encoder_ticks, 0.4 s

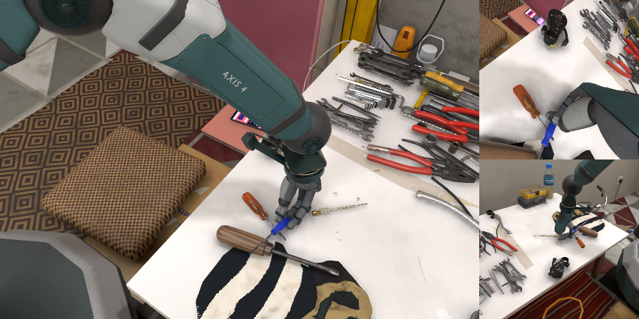R joints 42 62 79 33 -37, 472 -384 412, -53 -1 -85, 84 -11 -53, 0, tips 29 47 121, 18 60 107, 4 48 122. Torso joints 286. Camera 80 -556 1086, 53 37 -76, 58 -82 0
2528,2749,2942,2426,1626,0,29,47,121,18,60,107,4,48,122,286

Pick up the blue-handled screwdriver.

2510,2711,2943,2470,1517,0,25,48,121,18,59,108,4,47,121,286
